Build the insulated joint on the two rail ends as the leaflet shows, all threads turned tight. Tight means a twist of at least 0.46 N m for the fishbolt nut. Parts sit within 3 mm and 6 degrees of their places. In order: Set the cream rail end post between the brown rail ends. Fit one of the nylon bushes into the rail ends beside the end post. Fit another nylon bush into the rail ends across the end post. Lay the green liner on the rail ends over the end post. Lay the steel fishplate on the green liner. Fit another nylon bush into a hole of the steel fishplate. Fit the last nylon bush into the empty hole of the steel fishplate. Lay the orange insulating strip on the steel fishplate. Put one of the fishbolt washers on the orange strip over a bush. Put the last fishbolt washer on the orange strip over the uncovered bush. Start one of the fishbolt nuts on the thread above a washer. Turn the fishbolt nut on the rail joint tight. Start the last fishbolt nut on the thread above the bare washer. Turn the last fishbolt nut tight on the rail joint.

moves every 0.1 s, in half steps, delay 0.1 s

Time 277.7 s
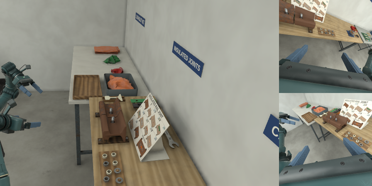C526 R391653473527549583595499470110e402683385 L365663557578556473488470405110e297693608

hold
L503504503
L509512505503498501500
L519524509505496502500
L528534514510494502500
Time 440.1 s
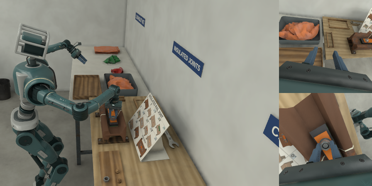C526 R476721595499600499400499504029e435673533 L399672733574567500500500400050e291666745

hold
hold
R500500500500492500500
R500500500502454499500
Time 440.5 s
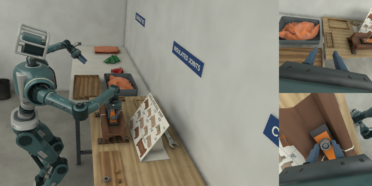C526 R476721595499600499400499503041e435673533 L399672733574567500500500400050e291666745

R500500500502412499500
R500500500500392500500
R500500500500390500500
R500500500500390500500e499494498
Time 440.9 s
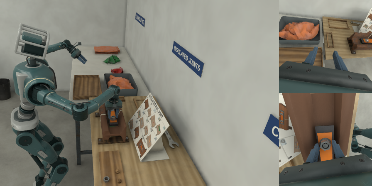C526 R476721595499600500418499443041e435673532 L399672733574567500500500400050e291666745

R500500500499388498500
R500500500499388498500
R500502500500390500500
R500500500500390500500
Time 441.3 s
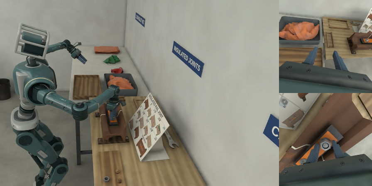C526 R475721595500600500487500401041e435673532 L399672733574567500500500400050e291666745

R500500500500390500500
R500500500500388500500
R501500502500388500500
R501500502500388500500e499494498
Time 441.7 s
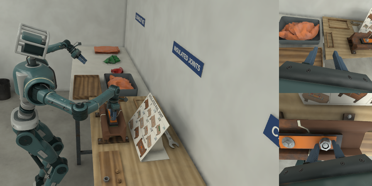C526 R475721595499600500564500424041e435673532 L399672733574567500500500400050e291666745

R500500500500390500500
R499500498500390500500
R500500500500388500500
R500500500500388500500
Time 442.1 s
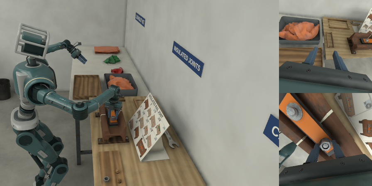C526 R475721595499600500600501496041e435672532 L399672733575567500500500400050e291665745

R500500500500388500500
R500500500500390500500
R500500500500390500500
R500500500500390500500
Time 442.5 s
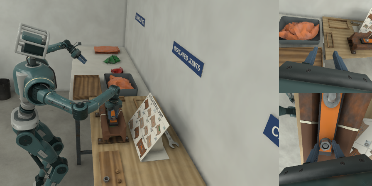C526 R476721595499600500570501571041e435672532 L399672733574567500500500400050e291665745

R500500500500388500500e499494498
R500500500500388500500 Le503506501
R500500500500392500500
R500500500500408500500
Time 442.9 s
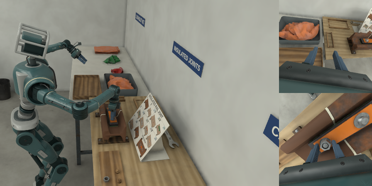C526 R476721595499600500495500600041e435672532 L399673733574567500500500400050e291666745

R500498500500428500500e499494498
R500500500500460500500
R500500500
hold
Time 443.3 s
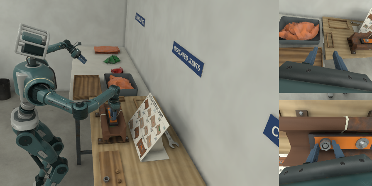C526 R476721595499600500453500588041e435671532 L399672733575567500500500400050e291666745

hold
R500500500500500500476
hold
hold
hold
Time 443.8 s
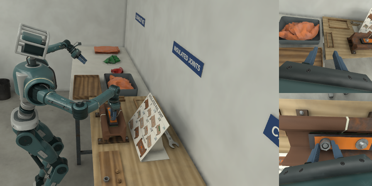C526 R476721595499600500453500588030e435671532 L399672733574567500500500400050e291666745

hold
hold
R498500501500524500490
R498500501500568500500
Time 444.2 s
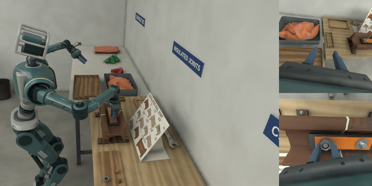C526 R476721595499600500459500591029e435671532 L399672733574567500500500400050e291666745

R498500501500600500500
R498500501500610500500
R498500501500612500500
R498500501500612500500e499498498
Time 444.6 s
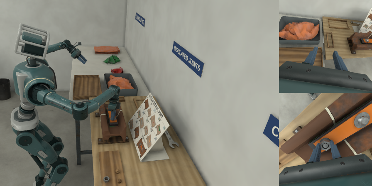C526 R476721595499600500536500593029e435672532 L399672733574567500500500400050e291666745

R498500501501610502500
R498500501501610502500
R498500501500612500500
R498500501501612502500
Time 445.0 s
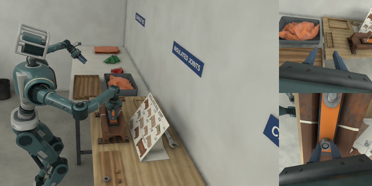C526 R476721595500600500593500536029e435672532 L399672733574567500500500400050e291666745

R499500503501612502500e499496498
R499500503500610500500
R501500502501612502500
R501500502501612502500
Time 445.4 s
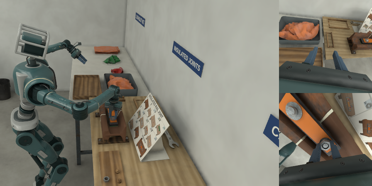C526 R476721595499600500590500456029e435672532 L399672733574567500500500400050e291666745

R500500500500612500500
R501500502502610499500
R501502502502612499500
R501502502500612500500
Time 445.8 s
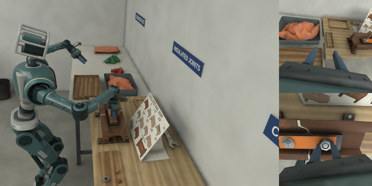C526 R475721595500600500528500404029e435673532 L399672733575567500500500400050e291666745

R501502502500610500500e499496498
R500502500502612499500
R500502500502612499500
R500502500500612500500
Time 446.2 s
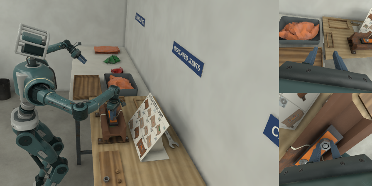C526 R475721595500600499448499415029e435673532 L399672733574567500500500400050e291666745

R500502500500610500500
R500502500500612500500
R500502500500602500500
R500502500500584500500
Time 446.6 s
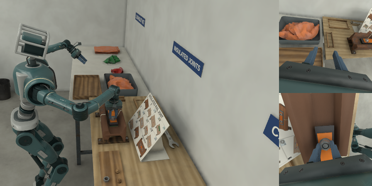C526 R476721595499600499402499478029e435674533 L399672733575567500500500400050e291666745

R500502500500556500500
R500500500500526500500
hold
hold
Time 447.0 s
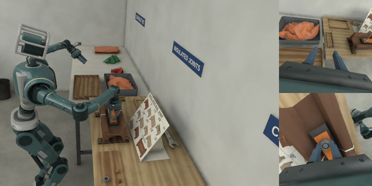C526 R476721595499600499400499504029e435674533 L399672733574567500500500400050e291666745

R500500500500500500512
hold
hold
hold
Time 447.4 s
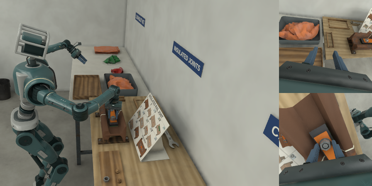C526 R476721595499600499400499504041e435674533 L399672733574567500500500400050e291666745

R500500500500492500500
R500500500500452500500e498494496
R500500500500412500500
R500500500500394500500
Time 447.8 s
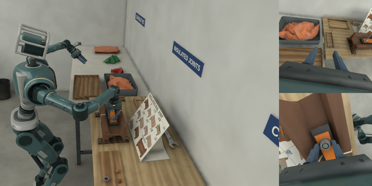C526 R475721595499600499404499471041e435673533 L399672733575567500500500400050e291666745

R500500500502390499500
R500500500502388499500
R500500500500388500500
R501500502499390498500
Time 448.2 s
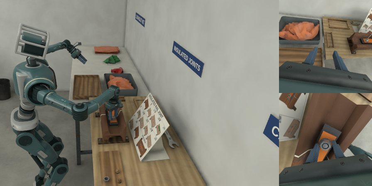C526 R475721595499600500457500410041e435673532 L399672733574567500500500400050e291666745

R501500502499388498500e498494496
R500500500500388500500
R499500498500390500500
R500500500500390500500
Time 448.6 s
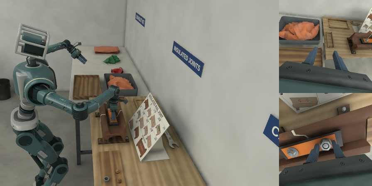C526 R475721595500600500537500407041e435673532 L399672733574567500500500400050e291666745

R500500500500388500500
R500500500500388500500
R500500500500390500500
R500500500500390500500e499494498
